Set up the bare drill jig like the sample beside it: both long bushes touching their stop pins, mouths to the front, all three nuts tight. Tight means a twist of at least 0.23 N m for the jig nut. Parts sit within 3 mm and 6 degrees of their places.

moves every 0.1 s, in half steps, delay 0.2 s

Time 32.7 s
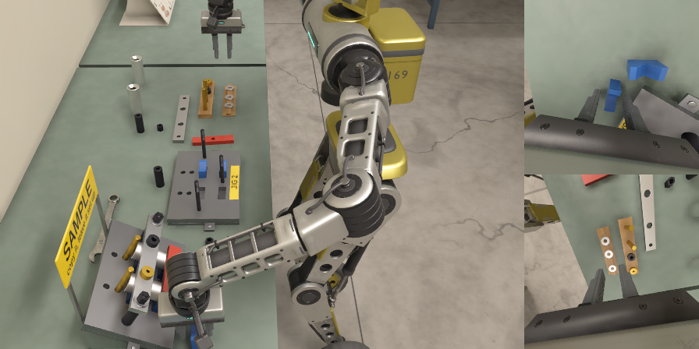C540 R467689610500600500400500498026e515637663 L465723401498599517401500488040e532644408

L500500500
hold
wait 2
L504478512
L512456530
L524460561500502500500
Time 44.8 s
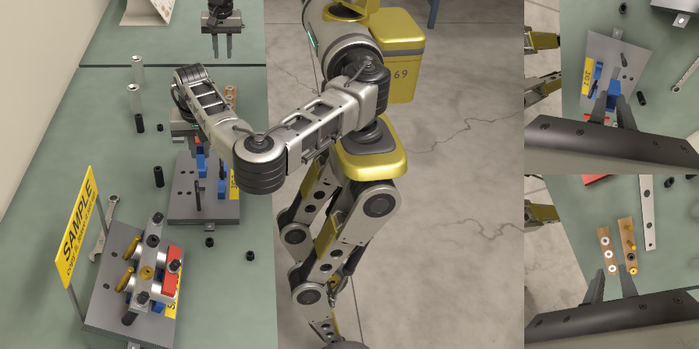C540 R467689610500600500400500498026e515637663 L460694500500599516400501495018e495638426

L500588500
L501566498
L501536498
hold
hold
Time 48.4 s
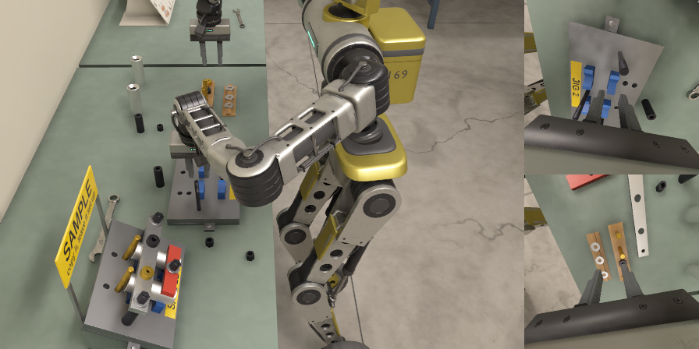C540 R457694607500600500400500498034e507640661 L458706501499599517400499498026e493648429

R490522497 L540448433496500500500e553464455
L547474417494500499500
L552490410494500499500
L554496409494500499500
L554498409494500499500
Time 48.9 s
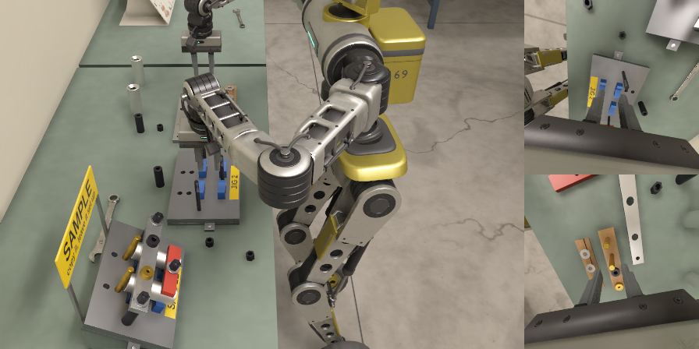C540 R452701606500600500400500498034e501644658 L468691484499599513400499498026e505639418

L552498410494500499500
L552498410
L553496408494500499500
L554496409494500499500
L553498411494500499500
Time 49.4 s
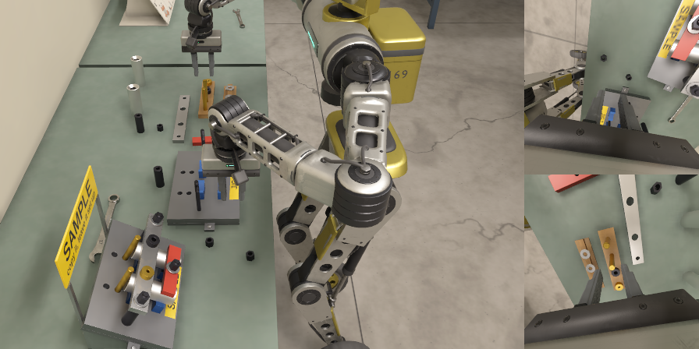C540 R452701606500600500400500498034e502644658 L482690459499600509400499497026e534637407

L552498410494500499500
L552496410494500499500
L553496408494500499500e588498520
L551496411493500500500e576504525
L542498425
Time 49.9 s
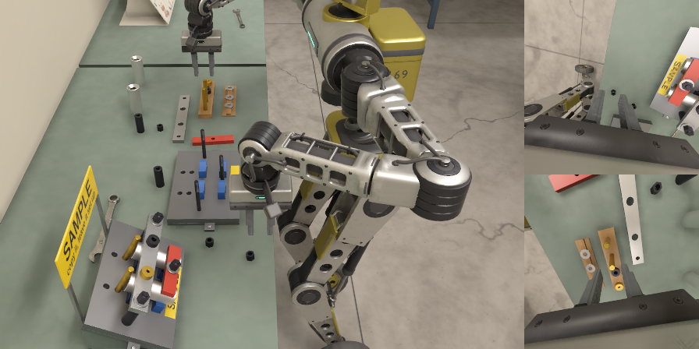C540 R452701606500600500400500498034e502644658 L497689433500600504400500498026e563635408

R498500499 L534498443496500500500
L518498469
hold
R500500500
hold
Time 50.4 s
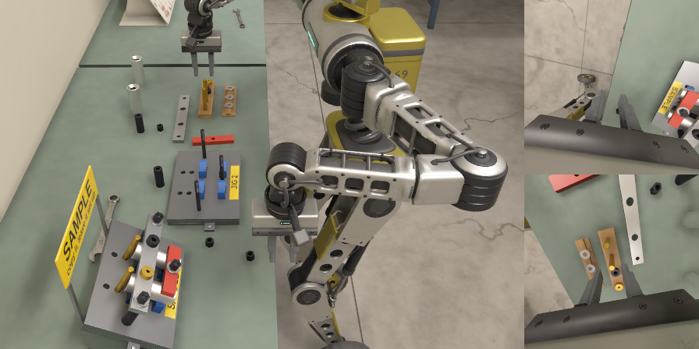C540 R452701606500600500400500498034e501644658 L506689418499600500400499498026e578635413

R500502500
R501518503
R501536505
R501544505
R501546503
R500542500
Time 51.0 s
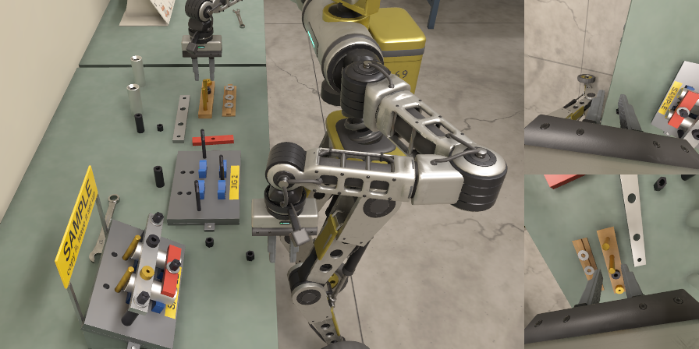C540 R452706606500600500400500498034e502645658 L506689418500600500400500498026e578635413

R500534500
R500520500
hold
hold
R500498500500500500466
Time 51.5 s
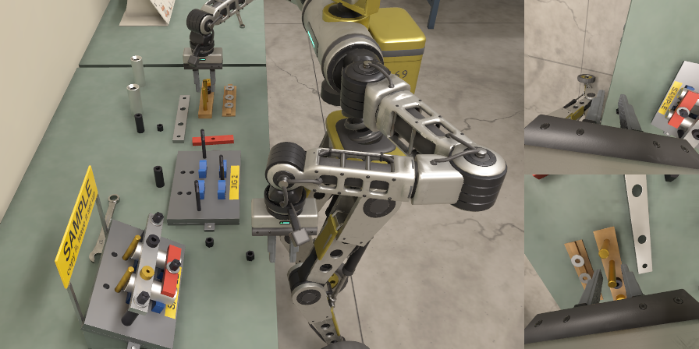C540 R452715606500600500400500498034e501647658 L506689418500600500400500498026e578635413

hold
hold
hold
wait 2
R500468500
R500434500
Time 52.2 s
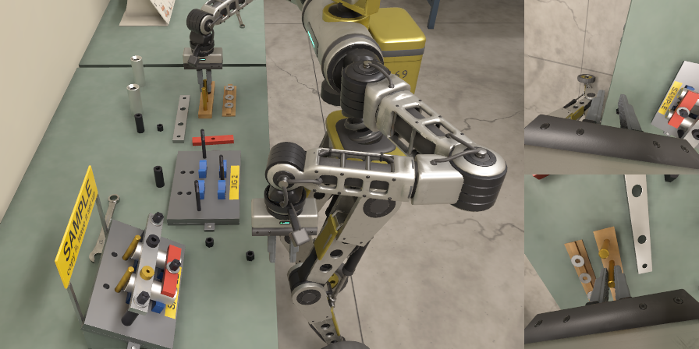C540 R452715606500600500400500498011e501647658 L506689418500600500400500498026e578635413

R500412500
R499402495
R488410474
R477428449e441494470
R465464426e423502454
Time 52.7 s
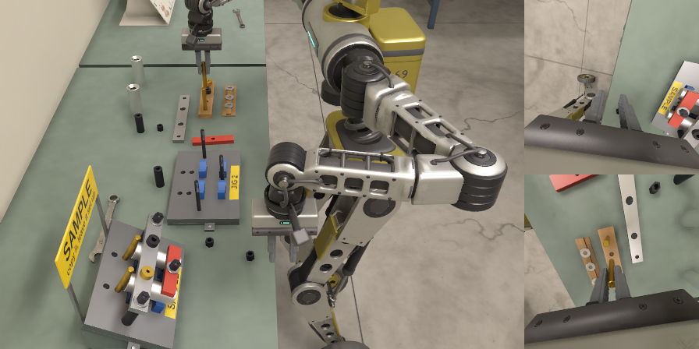C540 R452697606500600500400500498011e502643659 L506689418500600500400500498026e578635413

R458496410
R459514405
R460520404
R465522402
R473522400
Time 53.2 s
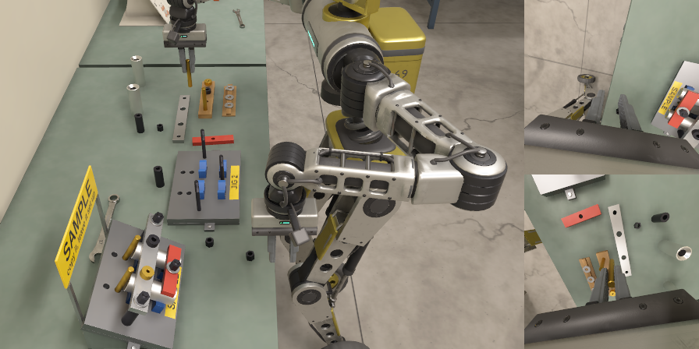C540 R443689586501600500400501498011e482645645 L506689418500600500400500498026e578634413

R485522400
R496524397
R509524398
R520524400
R531522402
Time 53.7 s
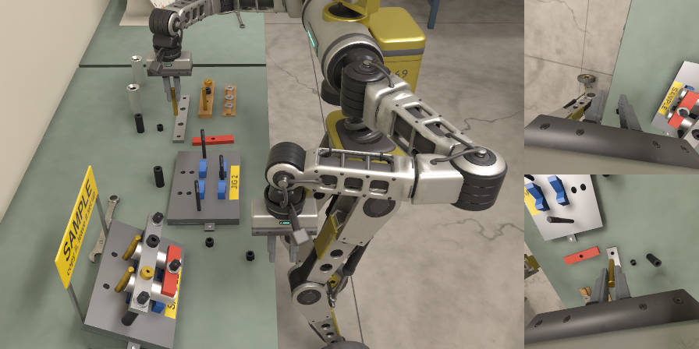C540 R437695558501600500400501498011e466650623 L506689418500600500400500498026e578634413

R539524407
R543526409
R541530412
R531536432
R520538458
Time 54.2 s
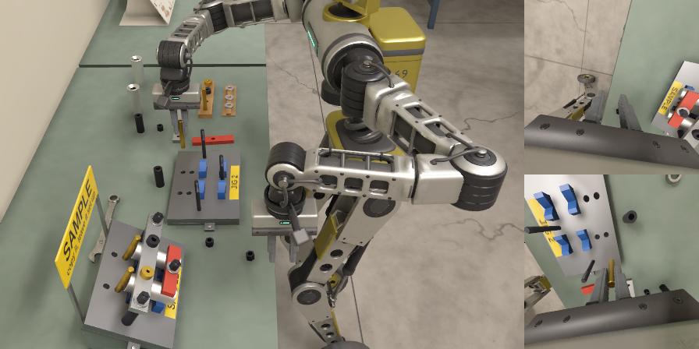C540 R446702531500600500400500498011e461655601 L506689418500600500400500498026e578634413

R509524482499500502500
R503508495
hold
hold
hold
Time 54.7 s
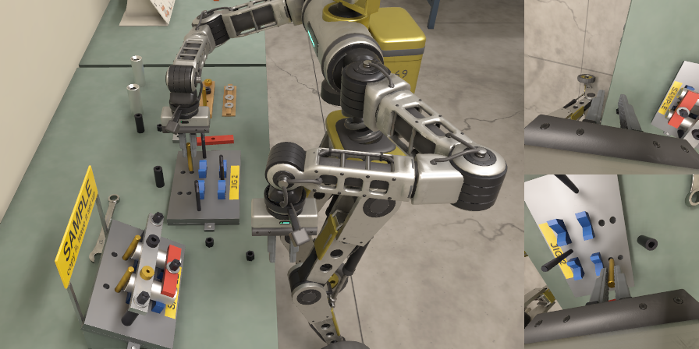C540 R450709520500600500400500498011e461658591 L506689418500600500400500498026e578634413

R500502500
R501506498
R501510498
R501510498
R500510500
R500512500
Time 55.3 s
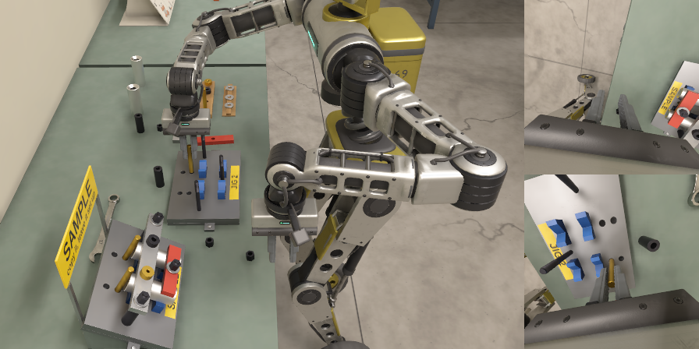C540 R451711520500600500400500498011e461659591 L506689418500600500400500498026e578634413

R500512500
R500510500
R500510500
hold
R500502500
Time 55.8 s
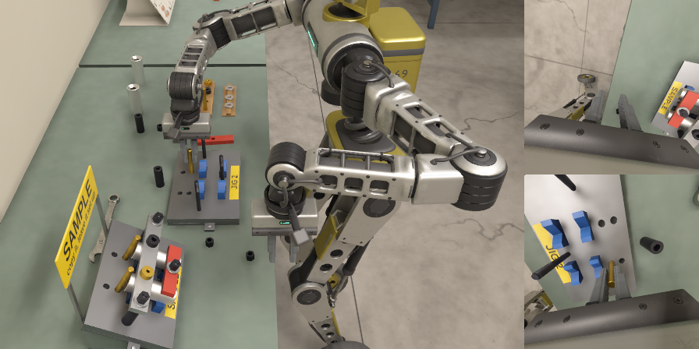C540 R451714520500600500400500498011e462660591 L506689418500600500400500498026e578634413

hold
hold
R500500500500500500514
R500500500500500500509
hold
hold
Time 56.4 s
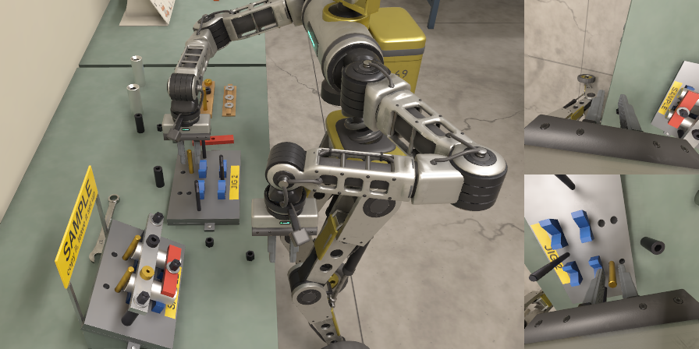C540 R451714520500600500400500498024e462661591 L506689418500600500400500498026e578634413

hold
hold
hold
hold
R500470500
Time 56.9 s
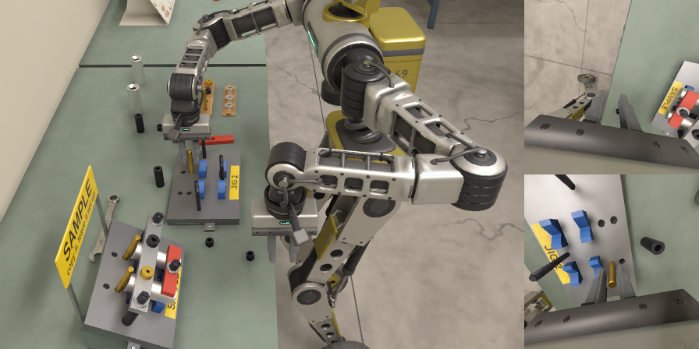C540 R451714520500600500400500498020e462661591 L506689418500600500400500498026e578634413

R500438500
R499420509
R496420523501500498514
R485444556
R478474584
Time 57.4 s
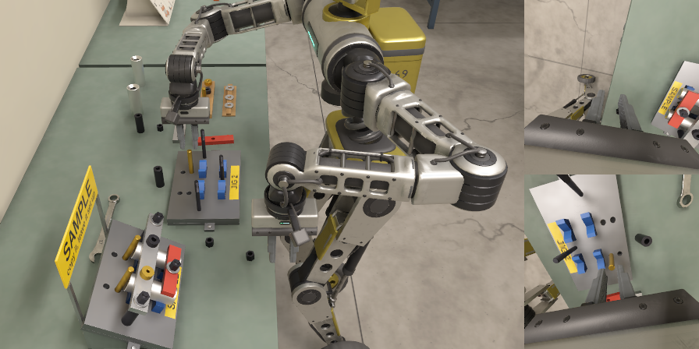C540 R451701521500600500400500498022e460656592 L506689418500600500400500498026e578634413

R476492600
R477500601
R483502602
R492502603
R501502603
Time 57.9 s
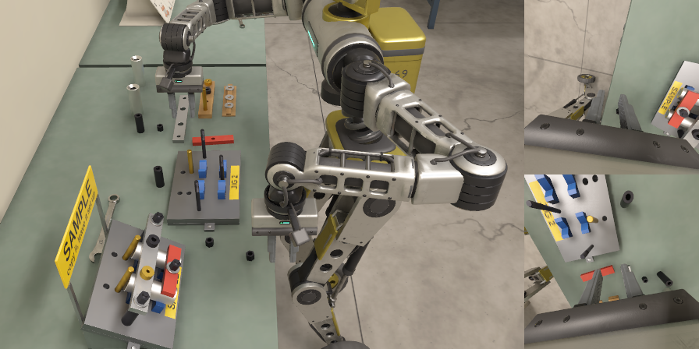C540 R445695546500600500400500498034e462651612 L506689418500600500400500498026e578634413

R508502603
R517502601
R522502599
R525504599
R525510594
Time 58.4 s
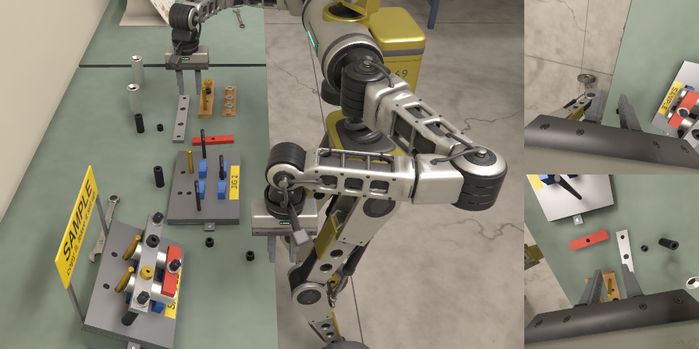C540 R447696574500600500400500498034e475650637 L506689418500600500400500498026e578634413

R520522575
R513530548
R506520522
hold
R500500500
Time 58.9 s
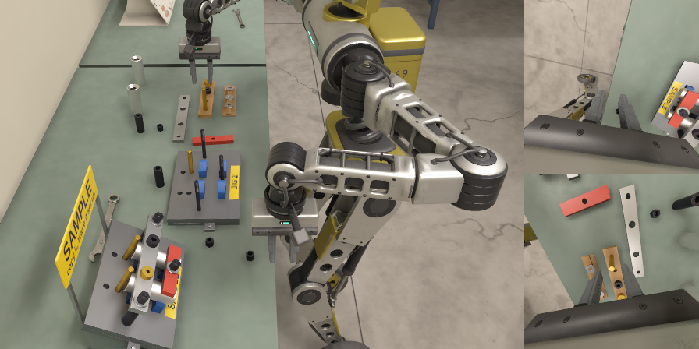C540 R453700594500600500400500498034e493647653 L506689418500600500400500498026e578634413

R500500500
R500504500
R501520503
R500536507
R500544507
R501544503
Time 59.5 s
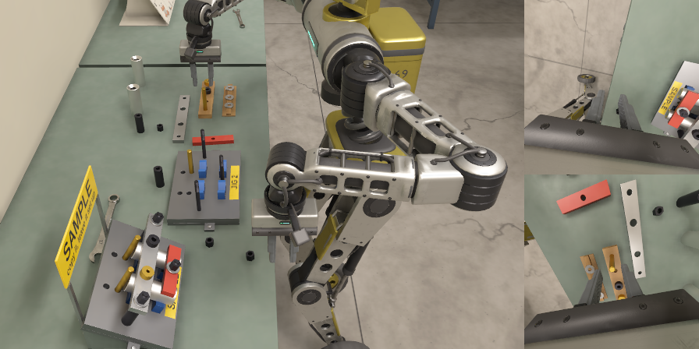C540 R453704595500600501400500498034e493648654 L506689418500600500400500498026e578634413

R501542498
R500536500
R500520500
hold
hold
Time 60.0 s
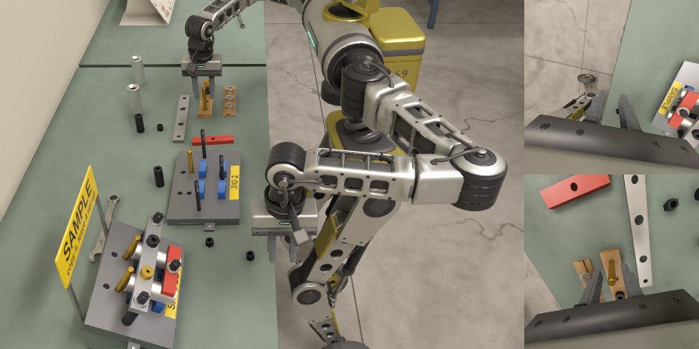C540 R453715595500600501400500498034e494651653 L506689418500600500400500498026e578634413

R500500500500498500466
hold
hold
hold
hold
hold
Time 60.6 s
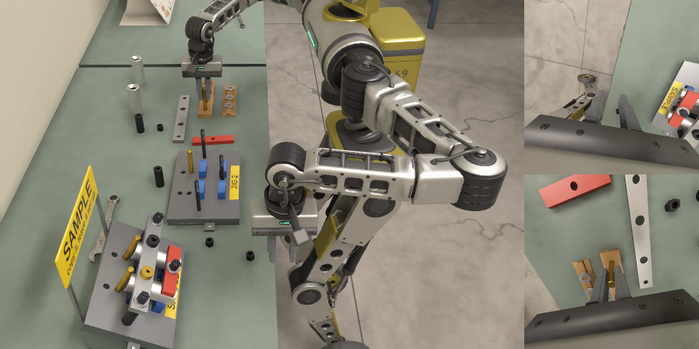C540 R453715595500600501400500497011e494651653 L506689418500600500400500498026e578634413

R500466500
R495436492
R475442460
R454466426
R441482411
R440488409
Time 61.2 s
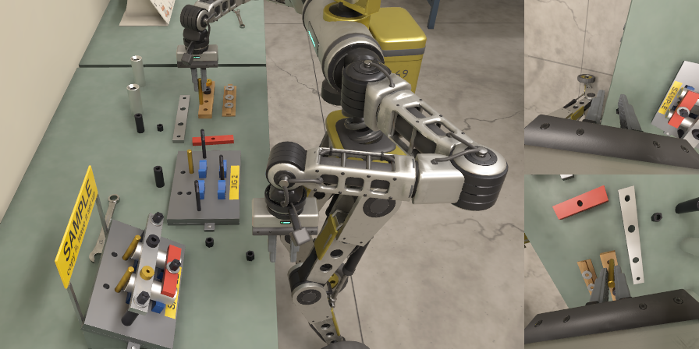C540 R449704589500600500400500497011e491650651 L506688418500600500400500498026e578634413

R443490408e431504417
R444490406
R451488403
R460490399
R474488396
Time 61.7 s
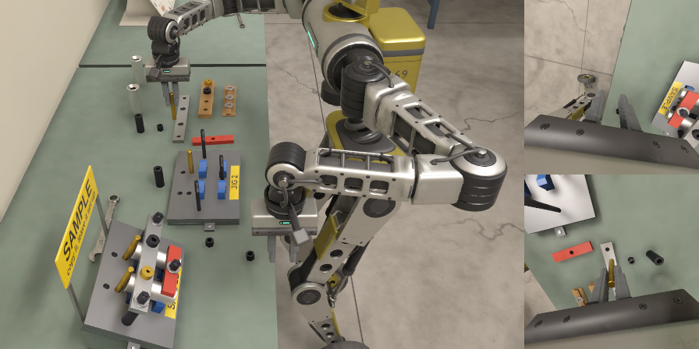C540 R433701564501600501400501497011e470653628 L506689418500600500400500498026e578635413

R489488393
R505488394
R522488397
R541488401
R554490406
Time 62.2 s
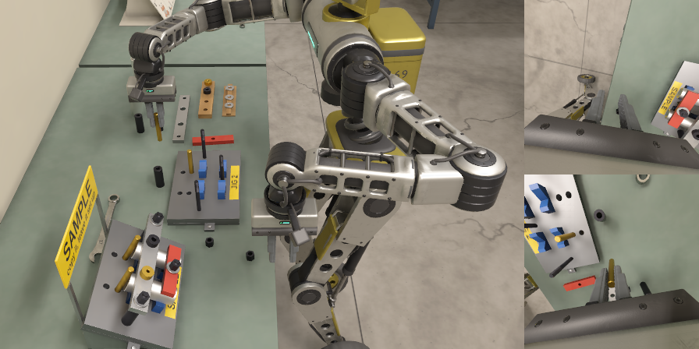C540 R430698535501600501400501497011e460651601 L506689418500600500400500498026e578635413

R561490410
R563494414
R560516419
R552542429
R534560455
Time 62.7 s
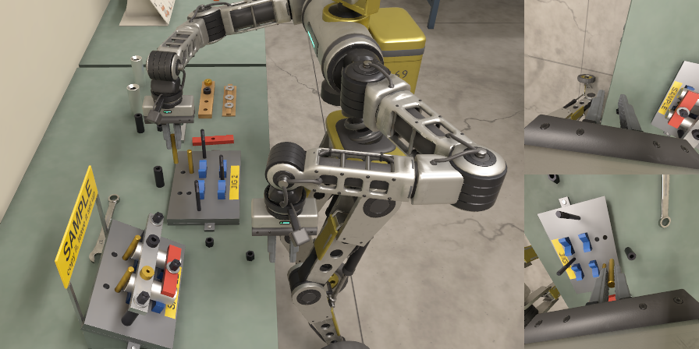C540 R445696509500600501400500497011e460650580 L506689418500600500400500498026e578635413

R515562479499500502500
R504540493
R501512498
hold
hold
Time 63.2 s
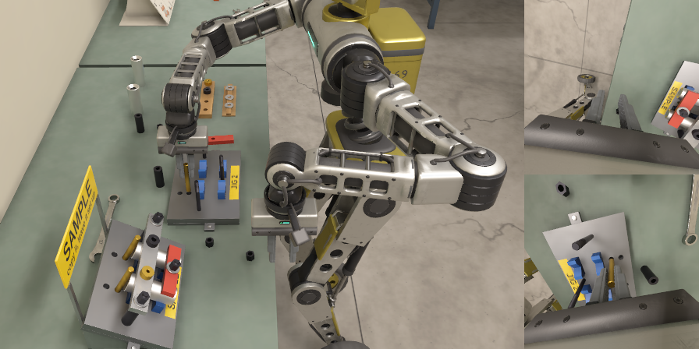C540 R451709500500600501400500497011e463656571 L506689418500600500400500498026e578635413

R499500502
R499504502
R500508500
R500510500
R500510500
R500510500
R500510500
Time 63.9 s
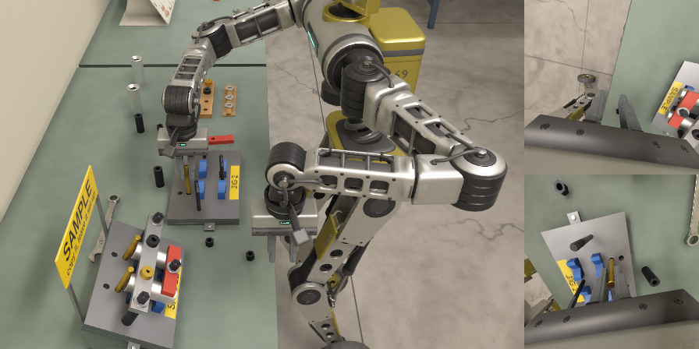C540 R451711500500600501400500497011e463657571 L506689418500600500400500498026e578635413

R500512500
R500512500
R500510500
hold
R502502501
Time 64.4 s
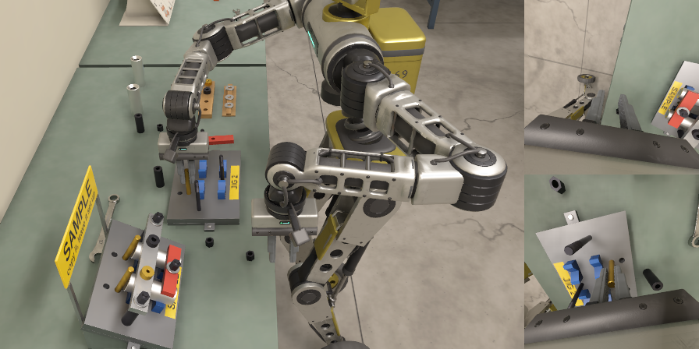C540 R451714500500600500400500497011e464658571 L506689418500600500400500498026e578635413

hold
hold
R500500500501500498514
R500500500501500498509
hold
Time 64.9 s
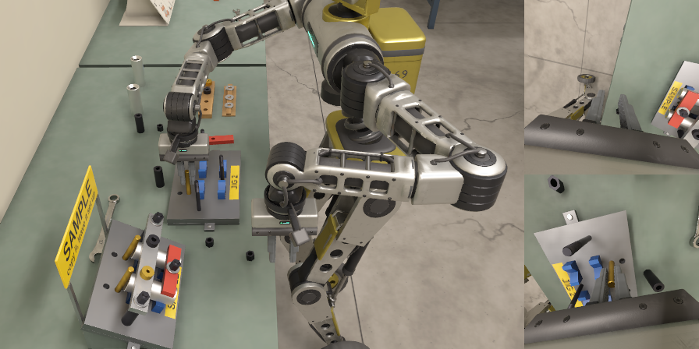C540 R451714500500600500400500497011e464659571 L506689418500600500400500498026e578635413

hold
hold
hold
hold
R500468500
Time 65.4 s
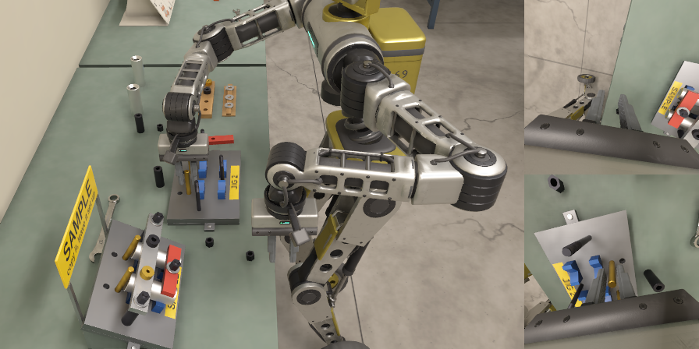C540 R451714500500600501400500497020e464659571 L506689418500600500400500498026e578635413

R498436503497502501538
R490432524493504500500
R479446550484508500500e483496576
R468468574477512500500
R461488589472512500500
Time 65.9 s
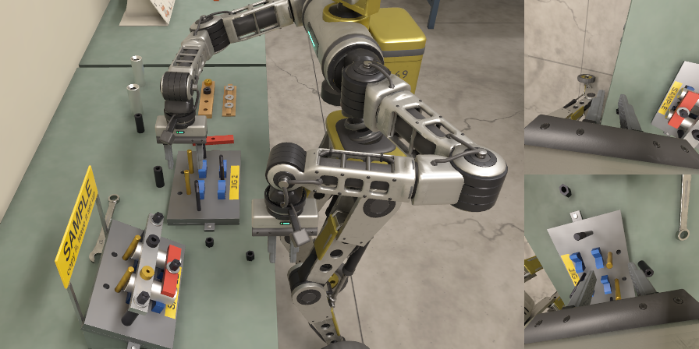C540 R450702504500600496400500499058e462654575 L506689418500600500400500498026e578635413

R459496592469514500500
R460496595469514500500
R460496595468514502500
R458496594470514503500
R458496594472514504500
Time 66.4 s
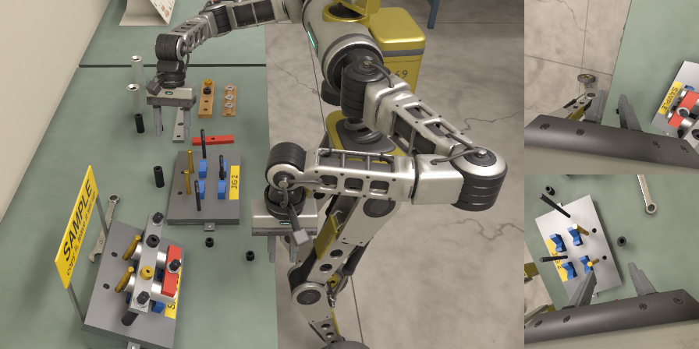C540 R439699529496595469401500512058e463659609 L506689418500600500400500498026e578635413

R458496594471514506500
R457494595468514507500
R454494596470514508500
R454494596472514509500
R457494595470514508500
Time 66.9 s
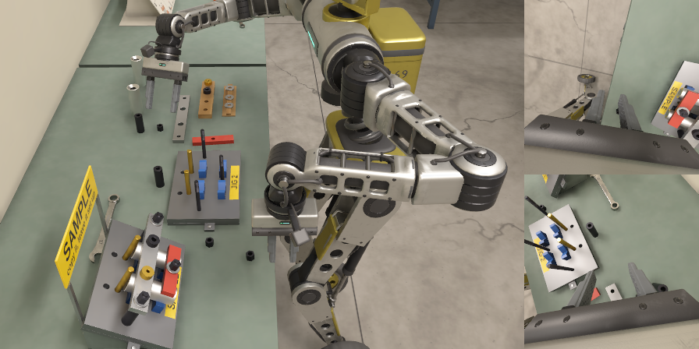C540 R427697556485581444403500526058e480662638 L506689418500600500400500498026e578635413

R456492597471514510500
R453492598472514511500
R456494597472514511500
R457498595472514511500
R458518589474512512500
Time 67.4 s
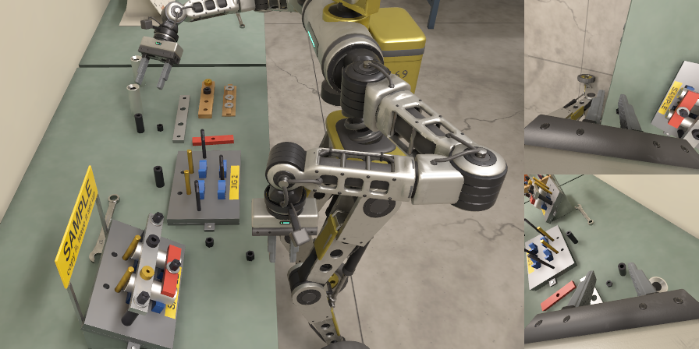C540 R415695583469561427408500539058e496660652 L506689418500600500400500498026e578635413

R464544576477510512500
R477562549486508508500
R489564522493504503500
R497540505
hold
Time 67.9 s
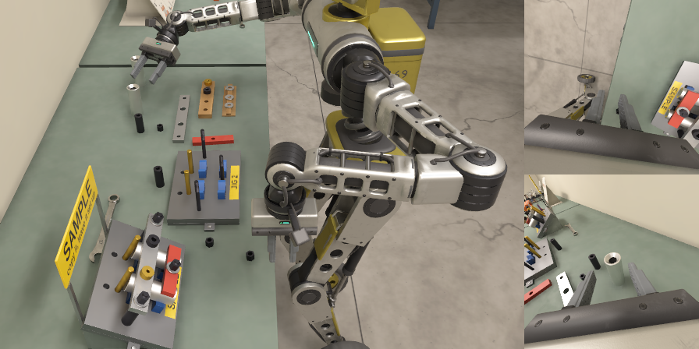C540 R406705603457543421412500548058e501667651 L506688418500600500400500498026e578635413

hold
hold
R492512486
R486526473
R483530466
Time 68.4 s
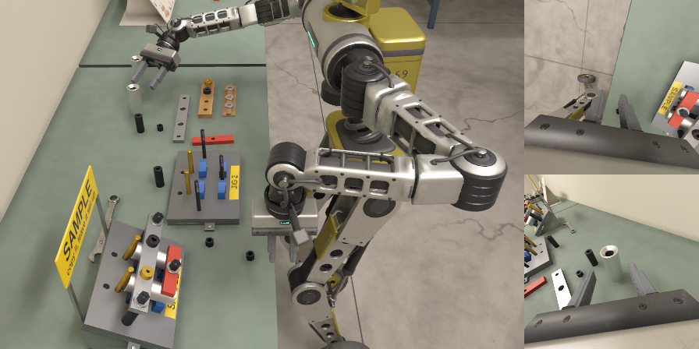C540 R406708603456542421412500548058e500670649 L506689418500600500400500498026e578635413

R482530468
R483528469
R486522473
R490512485
R498504496
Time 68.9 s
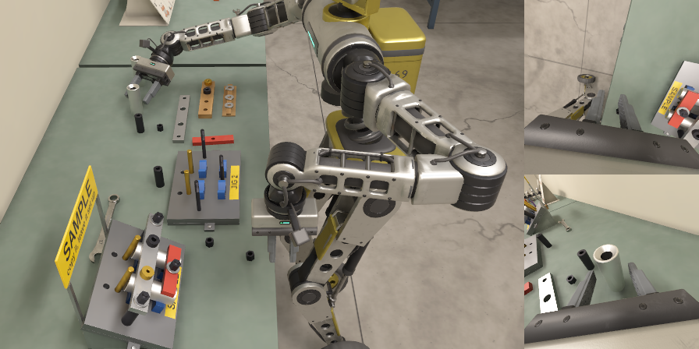C540 R401716594457542420412500548058e495675643 L506689418500600500400500498026e578635413

hold
R500500500500500500460
R500500500500500500460
R500500500500500500460
R500500500500500500490
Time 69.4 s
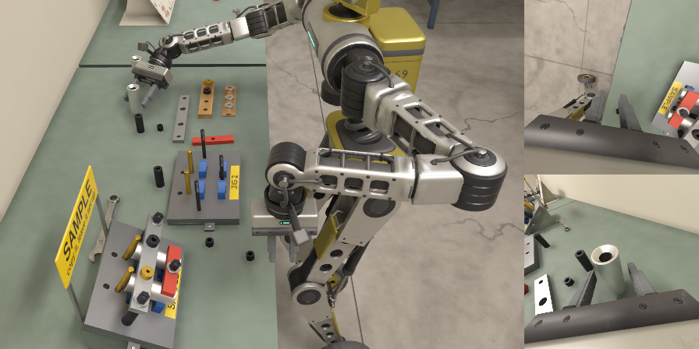C540 R400717593457542420412500548040e494676641 L506689418500600500400500498026e578635413

R500500500500500500490
R500500500500500500490
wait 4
R503468499502500501500
R510438492505496499500
R531432467517480494500
R558448442531462491500
R573464429541454494500
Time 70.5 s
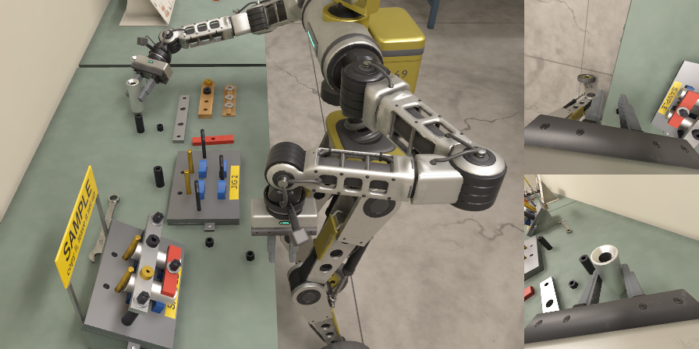C540 R401711592458544421412499547035e495673644 L506688418500600500400500498026e578635413

R579474426546450497500
R578478428547448503500
R575478428546446509500
R574476430545446515500
R572474431542446520500
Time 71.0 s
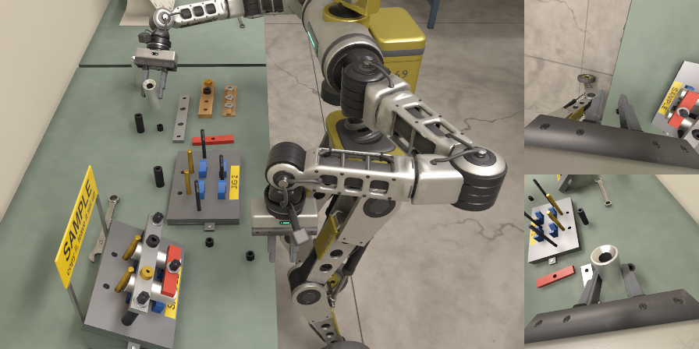C540 R420701574492575434400493504035e488662645 L506689418500600500400500498026e578635413

R568474429538446525500
R566474428536446529500
R564472429533444534500
R562472427529442538500
R561470425523442539500
